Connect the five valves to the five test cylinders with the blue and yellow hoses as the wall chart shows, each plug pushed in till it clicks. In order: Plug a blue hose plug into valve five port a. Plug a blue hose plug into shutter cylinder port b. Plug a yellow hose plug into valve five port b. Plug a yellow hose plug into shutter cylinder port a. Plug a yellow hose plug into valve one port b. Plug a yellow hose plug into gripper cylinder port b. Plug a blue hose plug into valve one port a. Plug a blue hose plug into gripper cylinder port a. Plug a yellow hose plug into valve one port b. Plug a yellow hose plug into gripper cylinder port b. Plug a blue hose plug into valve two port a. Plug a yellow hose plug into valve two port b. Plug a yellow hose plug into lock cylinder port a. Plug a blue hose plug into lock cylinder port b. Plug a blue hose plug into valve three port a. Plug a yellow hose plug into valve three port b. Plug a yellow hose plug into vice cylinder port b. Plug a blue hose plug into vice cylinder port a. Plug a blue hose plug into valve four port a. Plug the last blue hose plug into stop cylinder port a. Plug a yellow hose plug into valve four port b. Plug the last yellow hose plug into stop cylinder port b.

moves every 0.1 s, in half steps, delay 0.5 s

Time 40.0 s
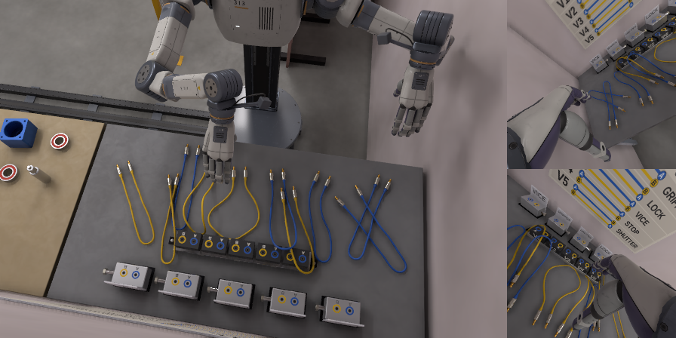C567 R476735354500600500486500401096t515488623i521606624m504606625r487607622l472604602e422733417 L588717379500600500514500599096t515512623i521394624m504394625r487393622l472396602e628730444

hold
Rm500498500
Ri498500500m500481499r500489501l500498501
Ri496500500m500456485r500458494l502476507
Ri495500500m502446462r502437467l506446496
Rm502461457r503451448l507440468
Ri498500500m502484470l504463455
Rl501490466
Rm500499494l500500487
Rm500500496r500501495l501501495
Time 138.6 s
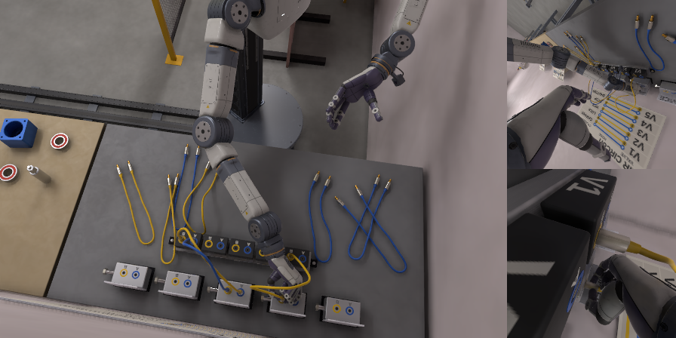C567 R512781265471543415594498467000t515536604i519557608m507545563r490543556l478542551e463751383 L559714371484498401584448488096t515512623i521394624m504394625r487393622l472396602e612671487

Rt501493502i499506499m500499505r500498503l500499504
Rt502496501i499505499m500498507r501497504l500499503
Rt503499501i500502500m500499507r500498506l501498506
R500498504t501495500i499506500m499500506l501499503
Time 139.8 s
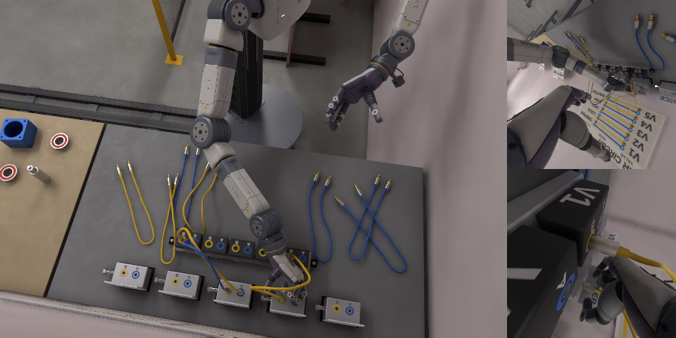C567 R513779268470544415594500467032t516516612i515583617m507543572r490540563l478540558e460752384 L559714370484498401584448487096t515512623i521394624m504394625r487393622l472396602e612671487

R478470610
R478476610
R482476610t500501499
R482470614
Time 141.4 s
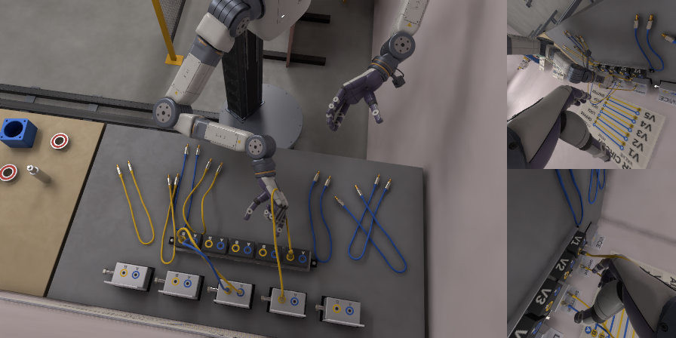C567 R500765316454542422588506452057t515497624i515595625m506544574r490540566l479539559e430757404 L559715369484499401584448487096t515512623i521394624m504394625r487393622l472396602e612671487

R510484523
R510486521
R511486519
R509488519
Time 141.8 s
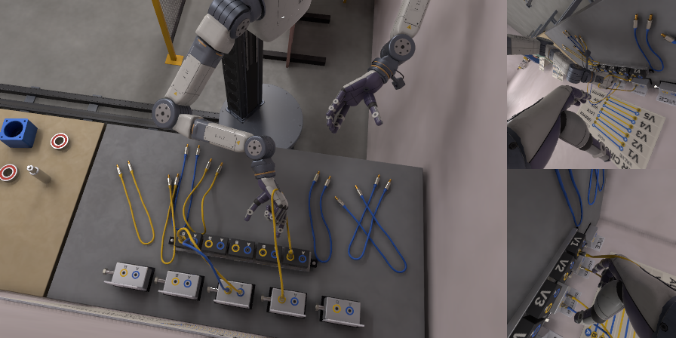C567 R500765316456543421588506453058t515497624i515596625m506544574r490540566l479539559e430757405 L559715369484499401584448487096t515512623i521394624m504394625r487393622l472396602e612671487

R509488517
B500500502
B500500512
B500500529
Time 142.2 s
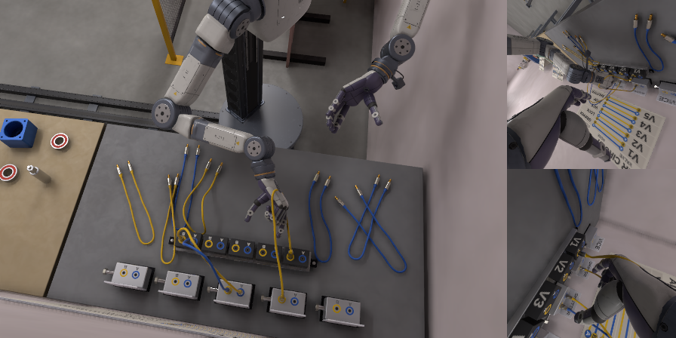C567 R500765316457543421589505454058t515497624i515596625m506544574r490540566l479539559e429757404 L559715369484498401584448487096t515512623i521394624m504394625r487393622l472396602e612671487

B500500545
Ri499499500 B500500551
B500500545
B500500530
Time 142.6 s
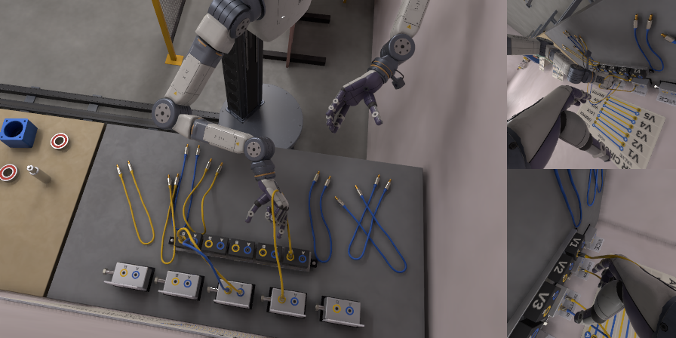C567 R501766315458543420589505455058t515497624i515596625m506544574r490540566l479539559e430757404 L559715369484498401584448487096t515512623i521394624m504394625r487393622l472396602e612671487

hold
Ri501500500
hold
hold
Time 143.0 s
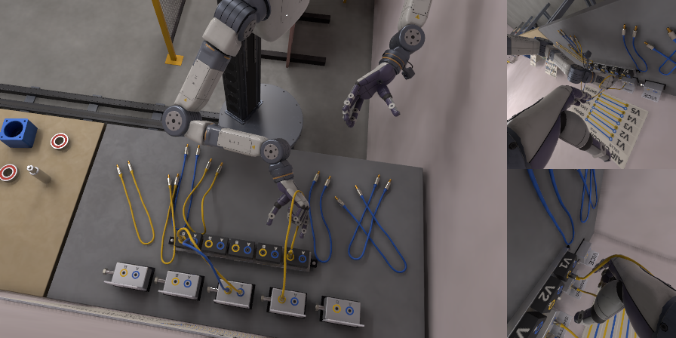C567 R519766314466543416593505464058t515497624i515596625m506544574r490540566l479539559e440756397 L573715375495499400585448496096t515512623i521394624m504394625r487393622l472396602e613671499

R507486517498500502500
R508484519500500500500t500506500i500494499
R525470536506494495500t501511496i500487489
R541462540517486487500t500513488i500487485
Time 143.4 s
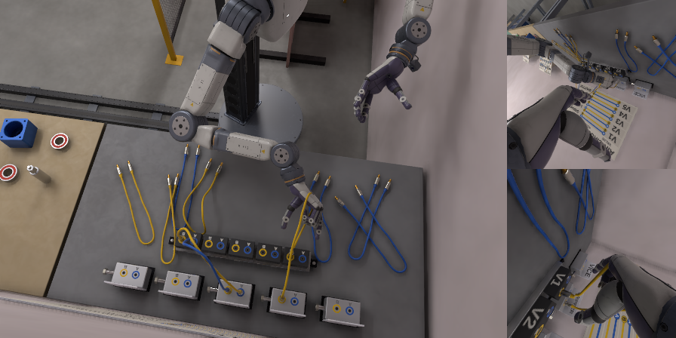C567 R527768313472543414595505471057t515497624i514595625m506544574r490540566l478539559e444755395 L579715379500499400585447500096t515512623i521394624m504394625r487393622l472396602e613671504

R548456542525478484500t500512484i501489485
R555448555528476482500t500509487i501490492
R557444563528476480500t501512493i501490497
R559444563528476478500t501510498i501495500
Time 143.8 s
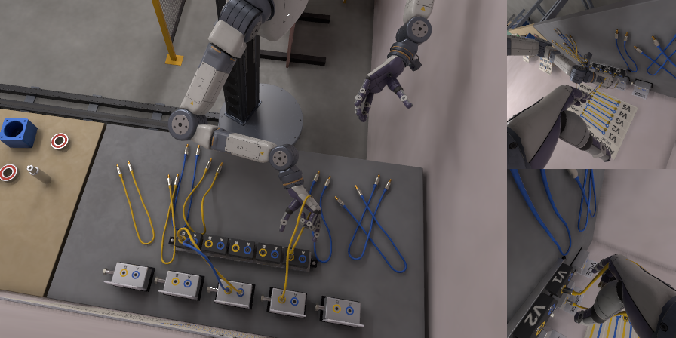C567 R526768312470543415595506470055t515499624i515593625m506544574r490540566l479539559e444755395 L580714380500498400585448501096t515512623i521394624m504394625r487393622l472396602e613671505

R559442565530476478500t501510499i500495500
R558438567528478480500t500502500i500499500
R556436567528480482500t500499498i501496498m500500499r500500499l500501499
R549440556525480484500t500499500i500497500m500500499r501500500l500501500
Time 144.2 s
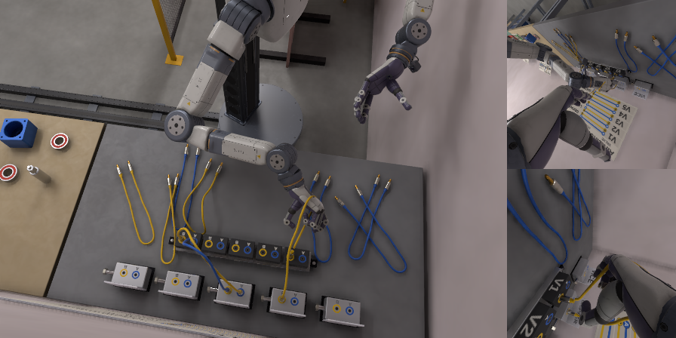C567 R528766312479556420597503477031t516514611i516577609m506544574r490540566l479539559e442748391 L579715378500499400585447500096t515512623i521394624m504394625r487393622l472396602e613671504

R544444550525482486500t500502500r500500501
R532470527525484488500t501504501i500499501r500500501
R532472521522486498500t500503499i500496499m500500499r500500499
R534474523519486510500t501508497i502491496m500500497r500500497l500500498
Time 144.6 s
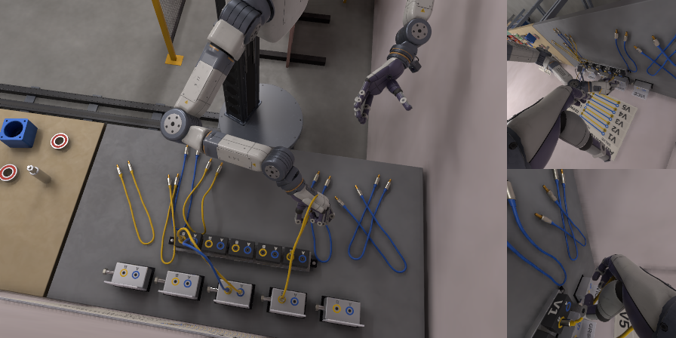C567 R536764317501576435600493493015t517526607i517568608m506544576r490540566l479539559e442743388 L579715378500499400585447500096t515512623i521394624m504394625r487393622l472396602e613671504

R534476521521486516500t500501499i500498499m499500500r500500499l500499500
R534480519523484518500t500499501i499504501m500500501r500500501
R535480517521484518500m500500502
R536482519520484520500
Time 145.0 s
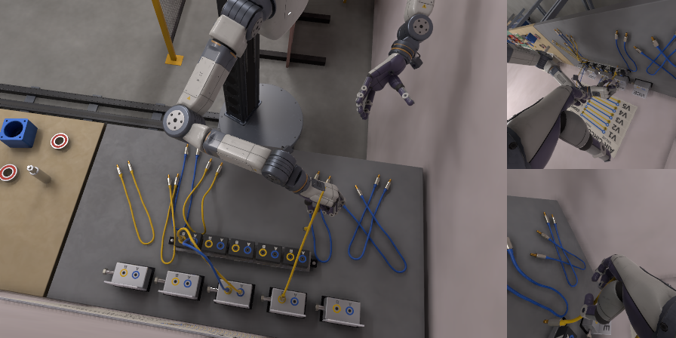C567 R545759324520588457598480504013t517526607i517566608m506544574r490540566l479540559e444739384 L580714380500498400585448501096t515512623i521394624m504394625r487393622l472396602e614671505

R538484521520484520500
R542486522520482520500
R546490522519480518500
R548490524519480518500
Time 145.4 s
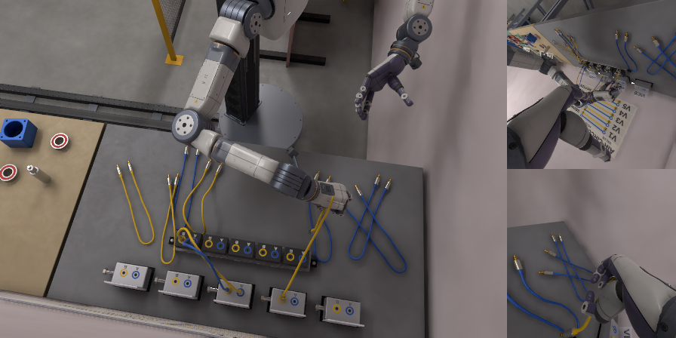C567 R550759328519596481598483511008t518530605i518563606m506544573r490540565l479539559e453735378 L580714380500498400585448501096t515512623i521394624m504394625r487393622l472396602e613671504

R552492527518478520500
R556496529518478520500
R567504536515478517500
R579516541507478515500
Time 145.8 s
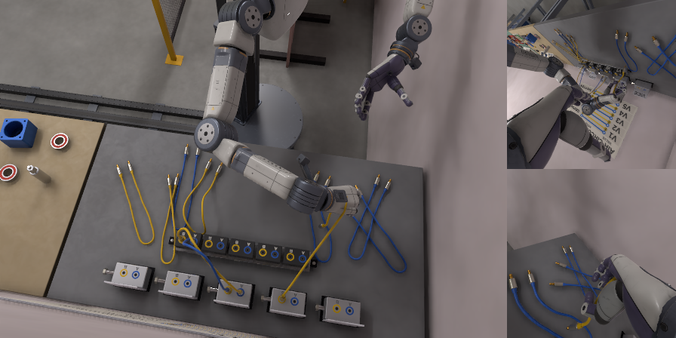C567 R555759331511599505598489519011t518529606i517566607m506544574r490540566l479539559e470737373 L580714380500498400585448501096t515512623i521394624m504394625r487393622l472396602e613671504

R586534546497482512500
R590548552
R563568536
R537576517
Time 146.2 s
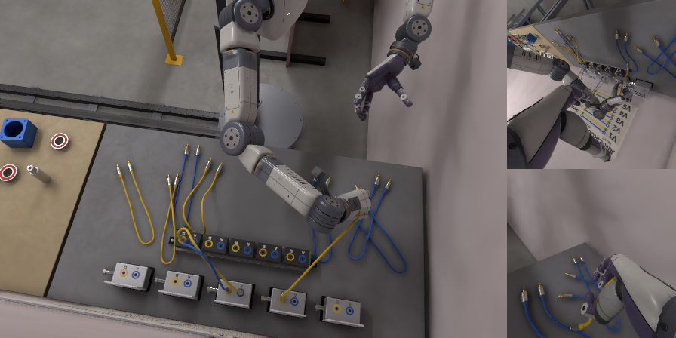C567 R562761334501596529596491527011t518528606i517566607m506544574r490540566l479539559e489736371 L579714380500498400585447501096t515512623i521394624m504394625r487393622l472396602e613671504

R515574509m500500501
R507560511
R507542515
R505528512
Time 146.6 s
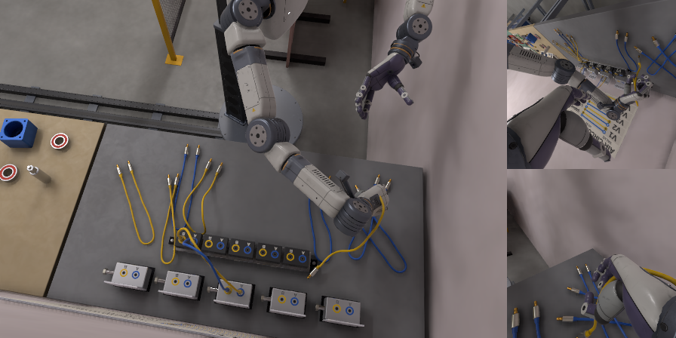C567 R576769342493593536594494534011t517528606i517566607m506544574r490540566l479539559e505736374 L581714382500498400585448501096t515512623i521394624m504394625r487393622l472396602e613671505

R499516506
hold
R498500496500500500500
hold
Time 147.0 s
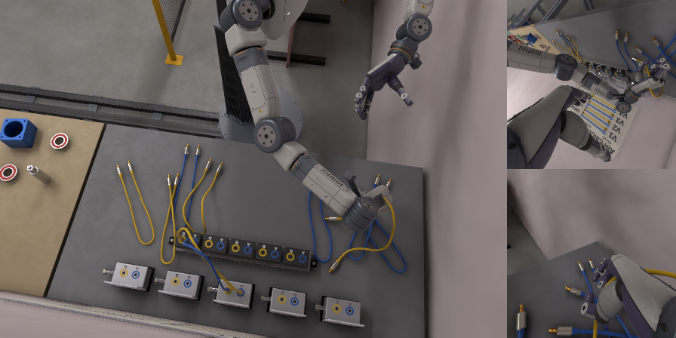C567 R581784345491594533593496536011t518528606i517566607m506544574r490540566l479539559e509740377 L580714381500498400585448501096t515512623i521394624m504394625r487393622l472396602e613671504

hold
hold
hold
R497518506496500498500t500502500i500498500
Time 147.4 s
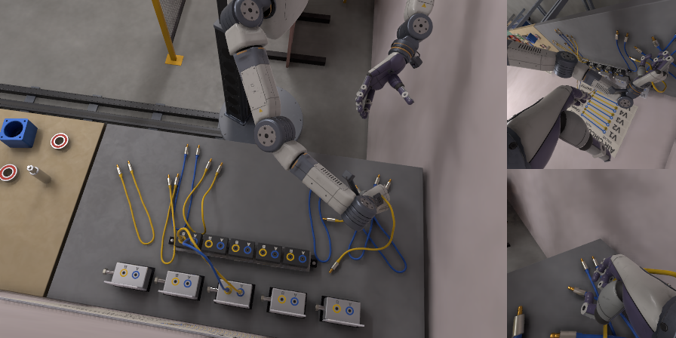C567 R581788347491594532593496536011t518528606i517566607m506544575r490540566l479539559e508743378 L580714381500498400585448501096t515512623i521394624m504394625r487393622l472396602e613671504

R495534512490500495500t500503499i500498499m500500499r500500499
R493544513488500495500t500501500i500498500r499500500
R493542511490500497500t500503499i500497499m500500499r500500499
R497536510t501506498i501494498m500500497r500500497l500500498
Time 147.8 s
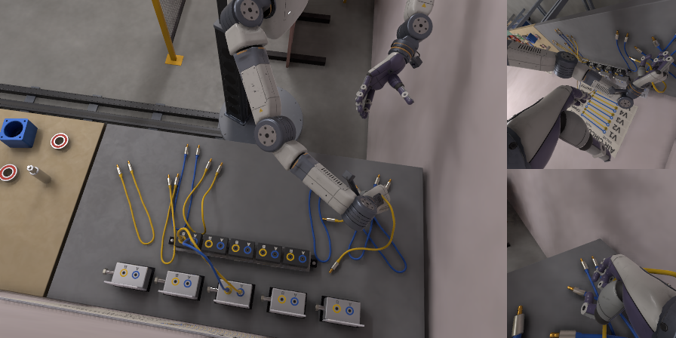C567 R582787347491594532593497536011t518528606i517566607m506544575r490540566l479539559e509742377 L580714381500498400585448501096t515512623i521394624m504394625r487393622l472396602e613671504

R499526506498500498500t500500499i500499500m500500501r500501500l500501500
R500514504t500497501i500502501r500500501l500500501
Ri499503502r500500502
Rt499496503
